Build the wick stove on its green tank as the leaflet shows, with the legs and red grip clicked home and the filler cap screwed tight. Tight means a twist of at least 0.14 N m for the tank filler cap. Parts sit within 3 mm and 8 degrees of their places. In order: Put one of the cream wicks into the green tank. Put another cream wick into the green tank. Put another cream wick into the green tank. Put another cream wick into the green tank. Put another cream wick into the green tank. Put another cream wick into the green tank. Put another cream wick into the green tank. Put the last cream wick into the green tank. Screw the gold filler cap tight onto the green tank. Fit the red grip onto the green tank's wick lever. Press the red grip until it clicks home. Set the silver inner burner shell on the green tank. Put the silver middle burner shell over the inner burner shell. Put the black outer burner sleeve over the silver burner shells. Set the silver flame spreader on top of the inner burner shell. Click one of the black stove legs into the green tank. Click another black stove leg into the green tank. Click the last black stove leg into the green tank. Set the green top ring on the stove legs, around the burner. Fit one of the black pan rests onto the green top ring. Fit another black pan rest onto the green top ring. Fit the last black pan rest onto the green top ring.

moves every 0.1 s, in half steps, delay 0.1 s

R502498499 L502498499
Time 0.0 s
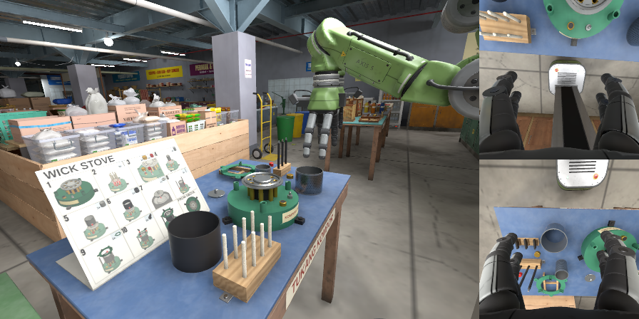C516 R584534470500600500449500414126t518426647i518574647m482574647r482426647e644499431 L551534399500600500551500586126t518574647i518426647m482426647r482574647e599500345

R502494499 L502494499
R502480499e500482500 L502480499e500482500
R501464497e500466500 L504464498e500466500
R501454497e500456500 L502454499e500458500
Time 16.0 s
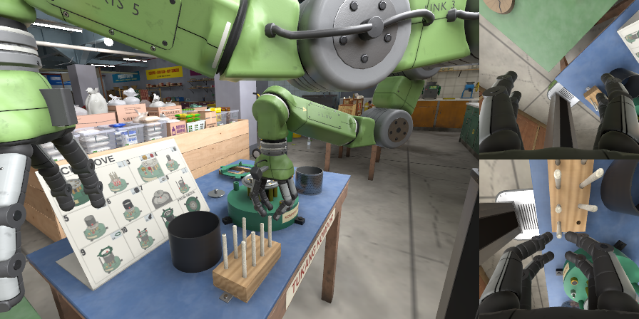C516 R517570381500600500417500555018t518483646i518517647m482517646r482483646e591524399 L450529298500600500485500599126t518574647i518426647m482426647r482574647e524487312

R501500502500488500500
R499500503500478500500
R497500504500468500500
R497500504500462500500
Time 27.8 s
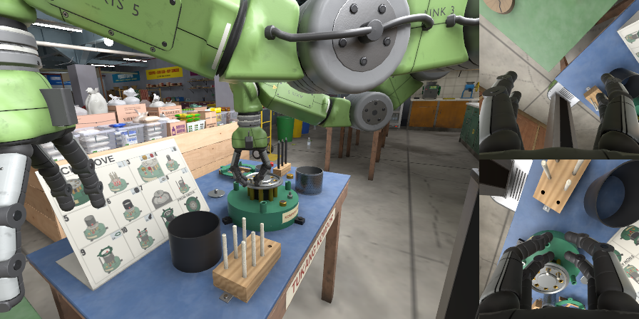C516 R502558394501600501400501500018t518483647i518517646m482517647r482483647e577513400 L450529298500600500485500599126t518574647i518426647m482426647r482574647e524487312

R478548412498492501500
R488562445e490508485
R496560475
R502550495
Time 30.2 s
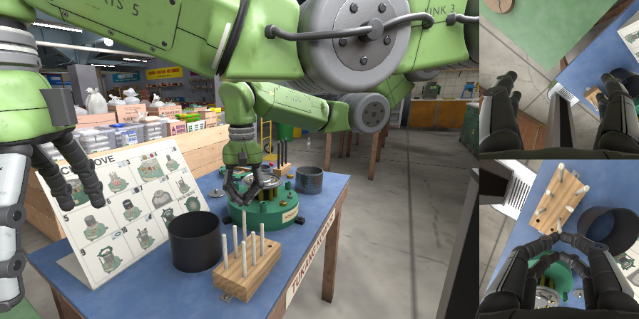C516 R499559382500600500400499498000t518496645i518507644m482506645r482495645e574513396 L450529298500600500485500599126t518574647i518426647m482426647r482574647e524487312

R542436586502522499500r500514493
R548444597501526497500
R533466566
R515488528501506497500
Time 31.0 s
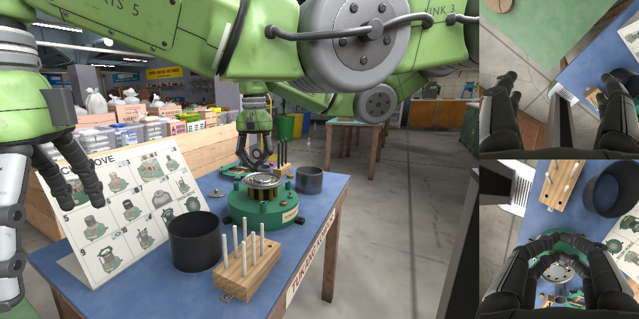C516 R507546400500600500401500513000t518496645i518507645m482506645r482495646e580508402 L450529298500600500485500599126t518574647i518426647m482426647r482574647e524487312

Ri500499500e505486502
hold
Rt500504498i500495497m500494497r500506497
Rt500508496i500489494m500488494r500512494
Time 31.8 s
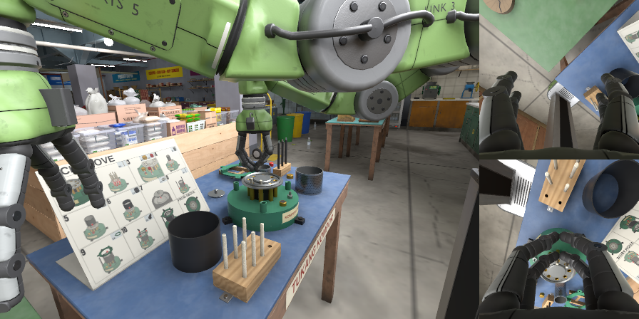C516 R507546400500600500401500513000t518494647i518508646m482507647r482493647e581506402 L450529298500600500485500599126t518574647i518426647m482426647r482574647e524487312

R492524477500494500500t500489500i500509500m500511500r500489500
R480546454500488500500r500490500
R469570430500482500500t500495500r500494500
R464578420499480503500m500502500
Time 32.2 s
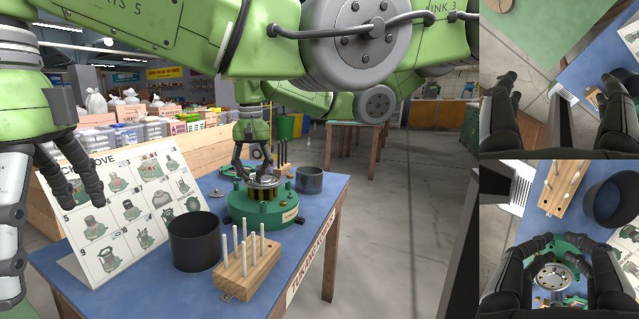C516 R504553394501600500400501507016t518484647i518516647m482517647r482483647e579509400 L451529298500600500485500599126t518574647i518426647m482426647r482574647e524487312

R469566430499484503500
R481546451499488503500m500499500r500501500
R494522476r500501500
R501506493
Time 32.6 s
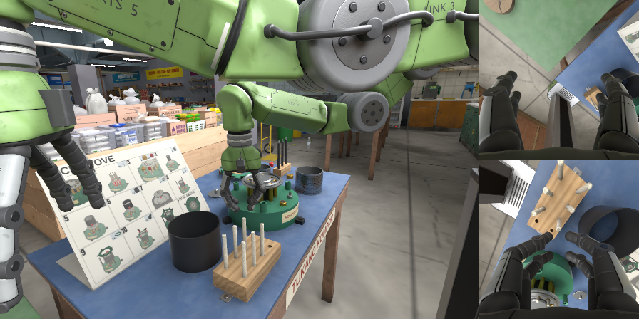C516 R498566381501600501400501496018t518483647i518517647m482518647r482483647e573513396 L450529298500600500485500599126t518574647i518426647m482426647r482574647e524487312

hold
hold
R503502496498500501500
R501508493
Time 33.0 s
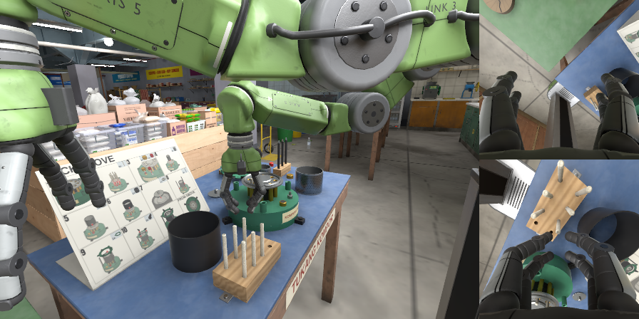C516 R498566380500600500400500496018t518483647i518517647m482517647r482483647e573513396 L450529298500600500485500599126t518574647i518426647m482426647r482574647e524487312

R501522493
R503532496
R503532501
R503524501499500503500
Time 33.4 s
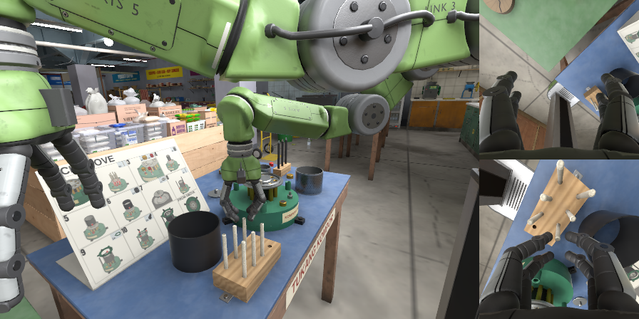C516 R498571379500600500400500496018t518483647i518517647m482517647r482483647e573514396 L450529298500600500485500599126t518574647i518426647m482426647r482574647e524487312

R503514501
hold
hold
hold
R504498507
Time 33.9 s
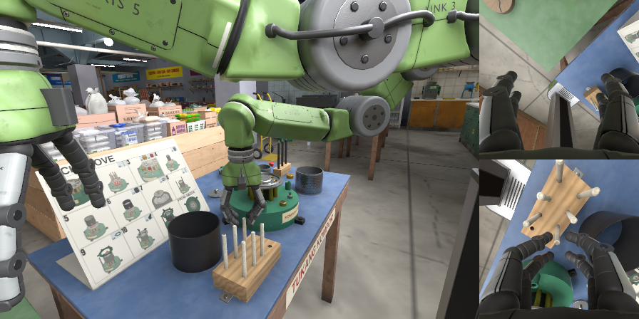C516 R498574379500600500400500496018t518483647i518517647m482517647r482483647e574515396 L450529298500600500485500599126t518574647i518426647m482426647r482574647e524487312

R504498512
R503498510
hold
R503500501
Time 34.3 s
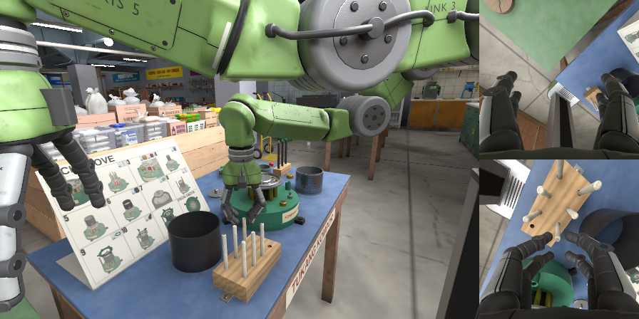C516 R498573381500600500400500496018t518483647i518517647m482517647r482483647e574515396 L450529298500600500485500599126t518574647i518426647m482426647r482574647e524487312

hold
Rt500503500i500497500m500497500r500503500
R503498501t500505500i500495500m500494500r500505500
Rt500505500i500495500r500505500
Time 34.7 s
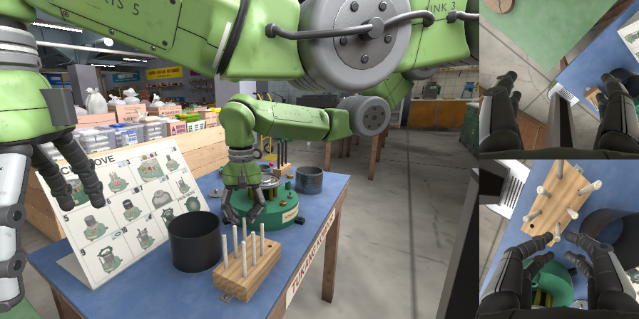C516 R498574381500600500400500496016t518484647i518516647m482516647r482484647e574515396 L450529298500600500485500599126t518574647i518426647m482426647r482574647e524487312

Rt500505500i500495500m500494500r500505500
Rt500505500i500495500m500494500r500505500
Rt500505500i500494500m500494500r500505500
Rt500500499i500499500m500495500r500505500
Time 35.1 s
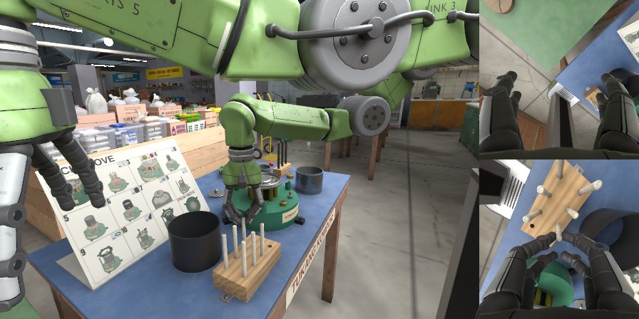C516 R498573381500600500400500496006t518490647i518512648m482509647r482490647e574515397 L450529298500600500485500599126t518574647i518426647m482426647r482574647e524487312

Rt500503499i500495498m500497499r500503499
Rt500508497i500489495m500492496r500508496
Rt500513495i500483492m500486492r500514493
R503494501t500514494i500481491m500484491r500515492
R503472501t500513494
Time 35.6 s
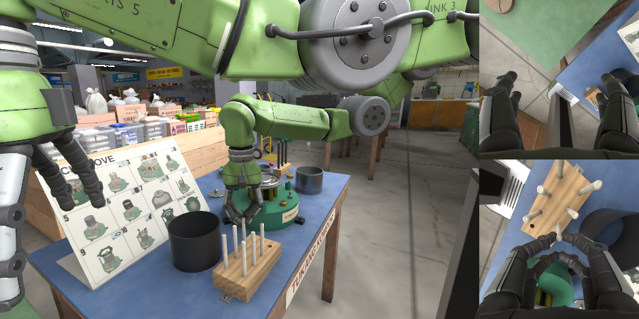C516 R498573381500600500400500496004t518491647i518511647m482505646r482494646e574515397 L450529298500600500485500599126t518574647i518426647m482426647r482574647e524487312

R503446501t500512494
R506426506500502500500
R510420519502504499500
R523420547502512499500
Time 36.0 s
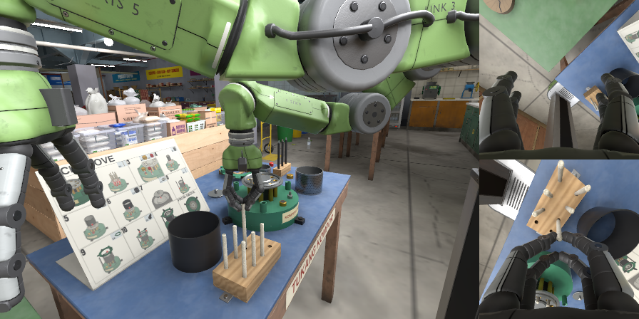C516 R499562381499600500400499497004t518491647i518511647m482505646r482494646e574513397 L450529298500600500485500599126t518574647i518426647m482426647r482574647e524487312

R536428576499518498500
R547438595499524498500
R550446605501526497500
R552452608503528496500
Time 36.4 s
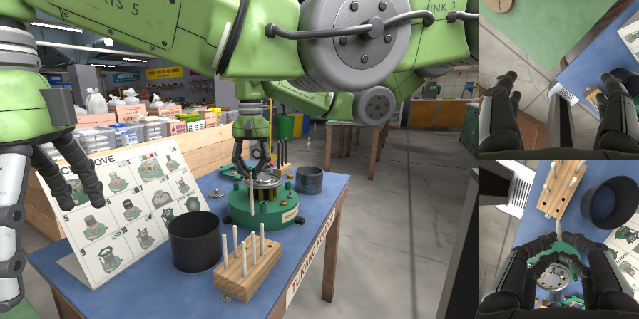C516 R506548397499600499401499510004t518491647i518511647m482505646r482494646e579510401 L450529298500600500485500599126t518574647i518426647m482426647r482574647e524487312

R553456610502528499500
R554460612502528499500
R553466610503528496500
R550480600503526496500
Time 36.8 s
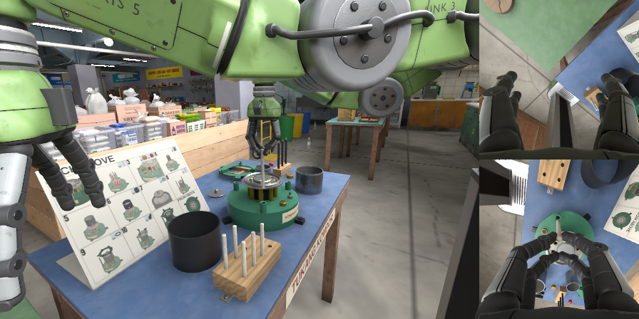C516 R516539420499600499404499529004t518491647i518511647m482505646r482494646e587505405 L450529298500600500485500599126t518574647i518426647m482426647r482574647e524487312

R543498584502520499500
R528518556502514499500
R515530528
R505522509
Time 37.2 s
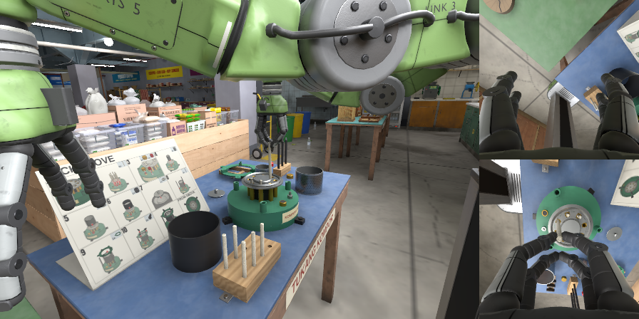C516 R523540434499600500409500542004t518491647i518511647m482505646r482494646e590504407 L450529298500600500485500599126t518574647i518426647m482426647r482574647e524487312

hold
R503500501
hold
R504500500
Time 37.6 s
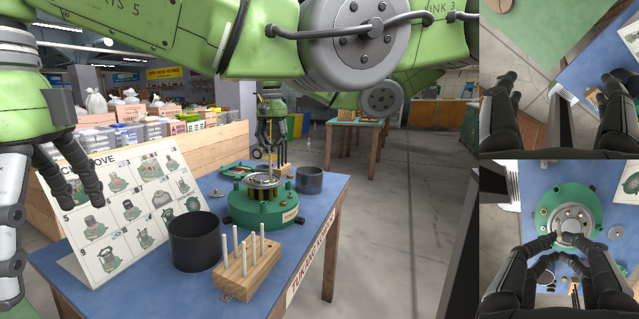C516 R523542435500600500409500542004t518491647i518511647m482505646r482494646e590506407 L450529298500600500485500599126t518574647i518426647m482426647r482574647e524487312

R506500499502500504500
R506502499501500506500
R504512500
R503522501e508512498
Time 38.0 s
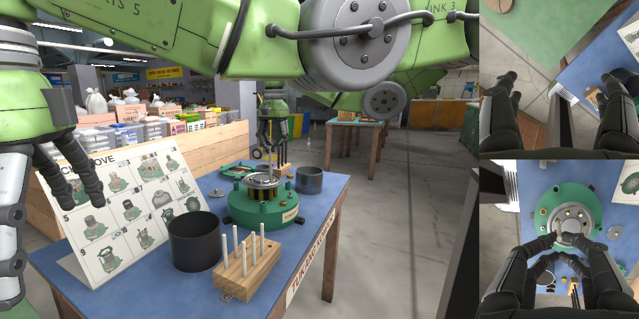C516 R524542435497600501409497542004t518491647i518511647m482505646r482494646e591507406 L450529298500600500485500599126t518574647i518426647m482426647r482574647e524487312

R503536501e511514494
R503550501501500502500
R503574501
R503588501
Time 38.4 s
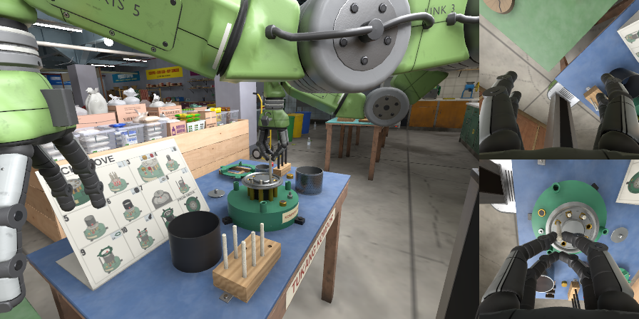C516 R524551435497600501409497542003t518491647i518511647m482505646r482494646e593511406 L450529298500600500485500599126t518574647i518426647m482426647r482574647e524487312

R502588499
R502572499
R502540499
hold
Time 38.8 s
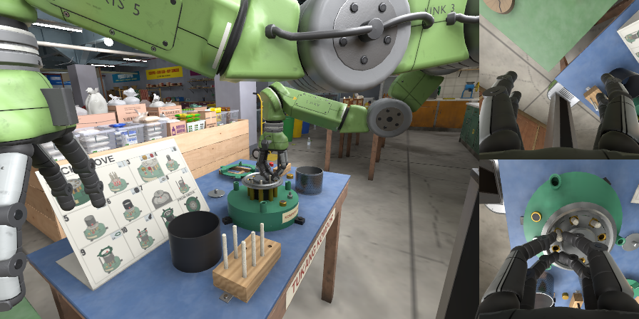C516 R524568435497600501409497542004t518491647i518511647m482505646r482494646e595518405 L450529298500600500485500599126t518574647i518426647m482426647r482574647e524487312

hold
R503498501t500509496i500486494m500489495r500511495
R503494501t500503498i500495498m500496498r500504498
R502472499t500499500i500501500m500501500r500499500
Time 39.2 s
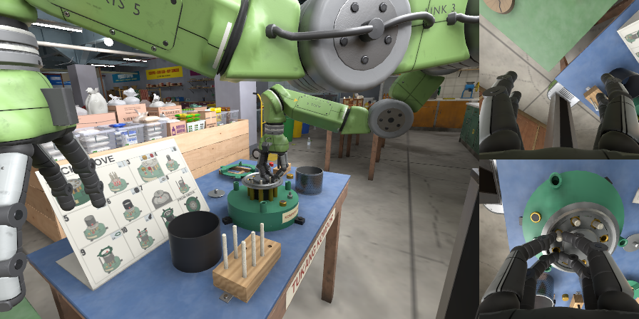C516 R524568435497600501409496542004t518491647i518510647m482505646r482494646e596518405 L450529298500600500485500599126t518574647i518426647m482426647r482574647e524487312

R500452496t500499500m500501500r500499500
R496448471500494500500t500499500i500502500m500501500r500498500
R489456442499488498500t500498500i500502500m500502500r500498500
R480470408499480498500t500495500i500505500m500507500r500494500
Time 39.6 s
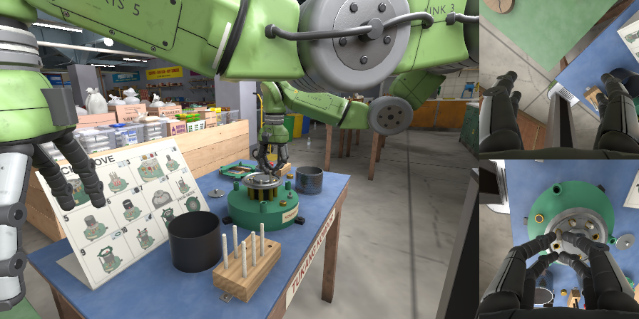C516 R523559431496600501408496539008t518489647i518512647m482507646r482491646e595516405 L450529298500600500485500599126t518574647i518426647m482426647r482574647e524487312

R473482387499474498500t500494500m500509500r500493500
R470494377498472496500i500503499m500508500r500494500
R469500376498472496500
R471508375499472498500
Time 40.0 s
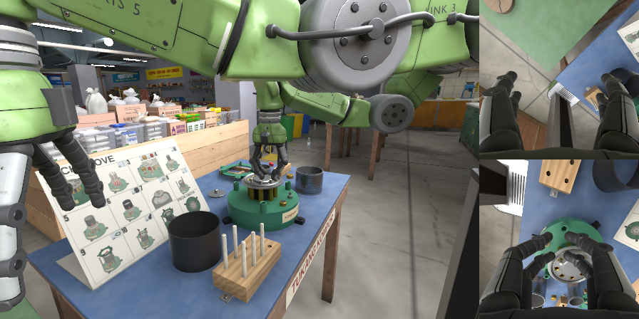C516 R517556408498600501402498522018t518483647i518517647m482515646r482485646e593515403 L450529298500600500485500599126t518574647i518426647m482426647r482574647e524487312

R472512376497472499500r500499500e466496480
R474522380497474499500
R477532390497476499500
R484548420497482499500
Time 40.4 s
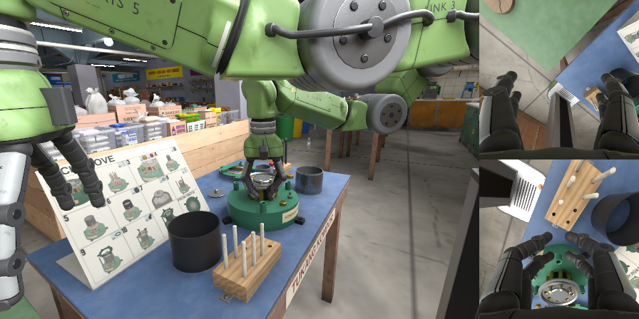C516 R511560383500600501400500503019t518482647i518517646m482517646r482484646e585514399 L450529298500600500485500599126t518574647i518426647m482426647r482574647e524487312

R491558455496490502500
R498558483496496502500
R501546497
R503526501
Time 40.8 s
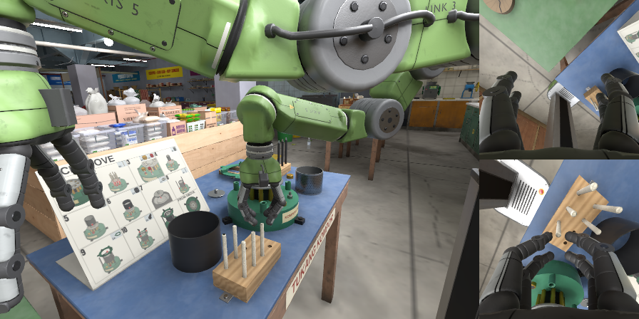C516 R509571374500600501400500496019t518482647i518517646m482517646r482483646e582517396 L450529298500600500485500599126t518574647i518426647m482426647r482574647e524487312

hold
hold
hold
Rt500506499i500495500m500496500r500504500
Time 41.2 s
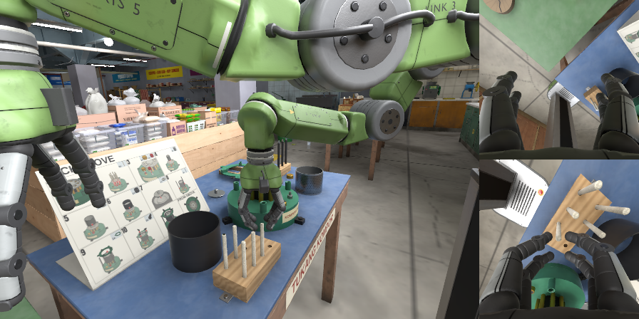C516 R509573374500600500400500496019t518482647i518517646m482517646r482483646e583518396 L450529298500600500485500599126t518574647i518426647m482426647r482574647e524487312

hold
Rt500505500m500496500r500504500
Rt500504500i500495500m500496500r500504500
Rt500504500i500495500m500496500r500504500
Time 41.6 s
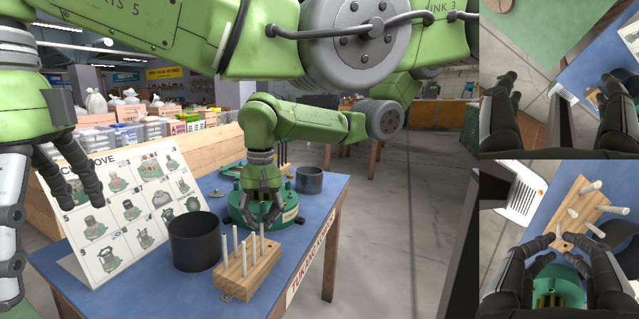C516 R509573374500600500400500496008t518488646i518513646m482513646r482487646e583518396 L450529298500600500485500599126t518574647i518426647m482426647r482574647e524487312

Rt500501500i500499500m500496500r500504500
Rt500499499i500500499m500496500r500504500
Rm500495500r500504500
Rm500495500r500504500
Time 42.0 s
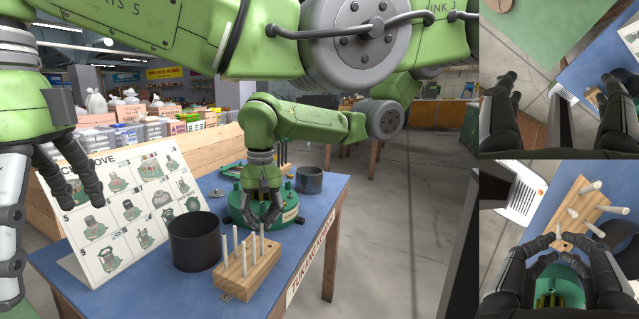C516 R509573374500600500400500496008t518488646i518512647m482508646r482492646e583518396 L450529298500600500485500599126t518574647i518426647m482426647r482574647e524487312

Rt500503499i500495498m500497498r500503498
Rt500508498i500489496m500491495r500509495
Rt500512496i500483493m500486492r500515492
R503486501
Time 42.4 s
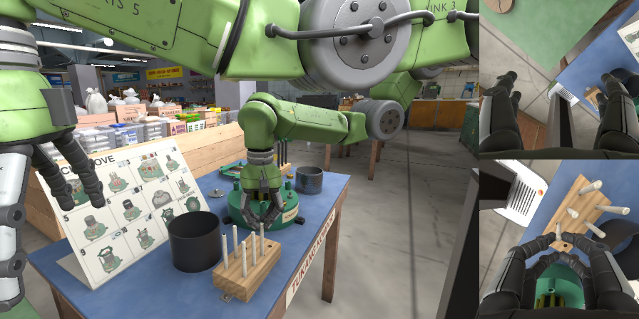C516 R509573374500600500400500496004t518490646i518510646m482506645r482494645e583518396 L450529298500600500485500599126t518574647i518426647m482426647r482574647e524487312

R503462501t500511495m500486493
R502438504
R505424509
R510422531
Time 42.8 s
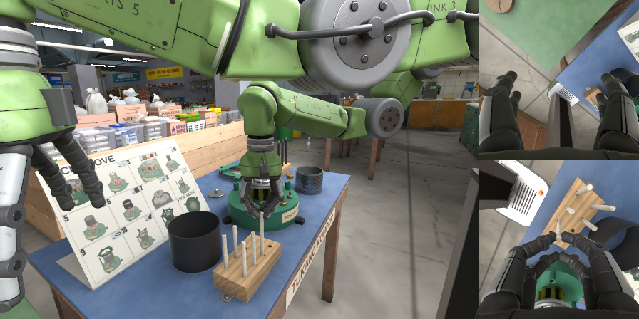C516 R509564374499600500400499496004t518490646i518510646m482505645r482494645e582517396 L450529298500600500485500599126t518574647i518426647m482426647r482574647e524487312

R517430561
R525440589
R529448605
R531452613
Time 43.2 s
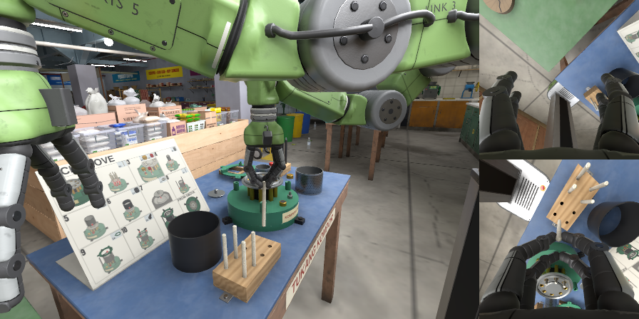C516 R512550388499600499400499496004t518490646i518510646m482505645r482494645e585512399 L450529298500600500485500599126t518574647i518426647m482426647r482574647e524487312

R530456615
R531460617
R533464616504500498500
R534468618
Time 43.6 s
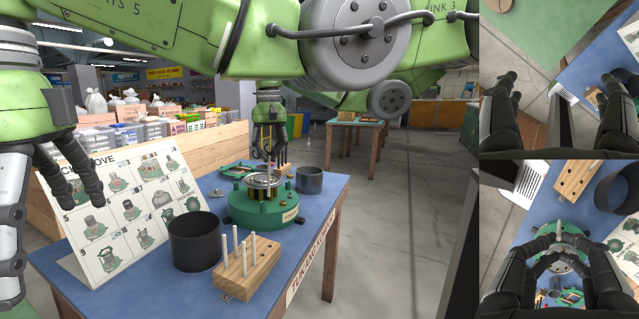C516 R519540414499600499400499496004t518490646i518510646m482505645r482494645e591505404 L450529298500600500485500599126t518574647i518426647m482426647r482574647e524487312

R533472621
R531482613
R529496600
R522512574
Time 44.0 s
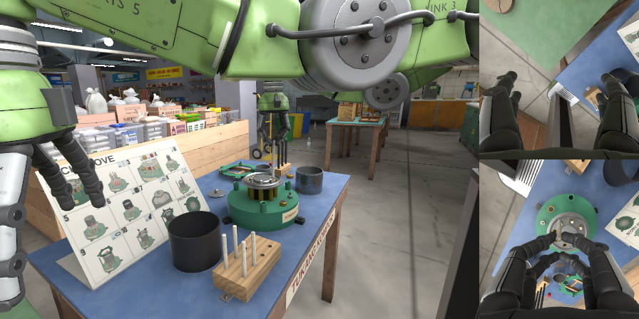C516 R524537435499600499400499496004t518490646i518510646m482505645r482494645e591501406 L450529298500600500485500599126t518574647i518426647m482426647r482574647e524487312

R514528543
R507528517
hold
hold
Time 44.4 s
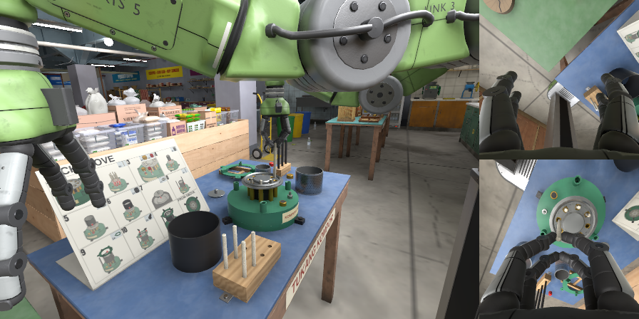C516 R526541443500600500400500496004t518490646i518510646m482505645r482494645e591503408 L450529298500600500485500599126t518574647i518426647m482426647r482574647e524487312

hold
R503502501499500498500
R504506503
R504514503e498502501
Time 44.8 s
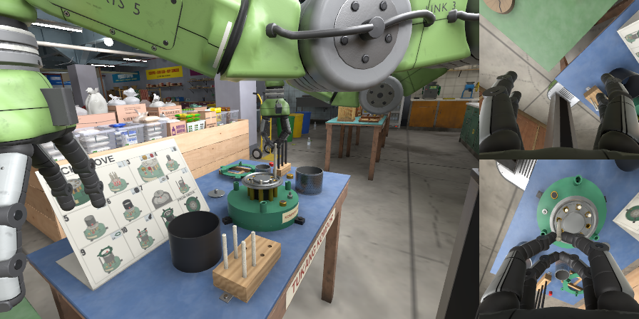C516 R526542443501600500400501496004t518490646i518510646m482505645r482494645e591503408 L450529298500600500485500599126t518574647i518426647m482426647r482574647e524487312

R503524501e504504498
R503536501
R503548501
R502572499
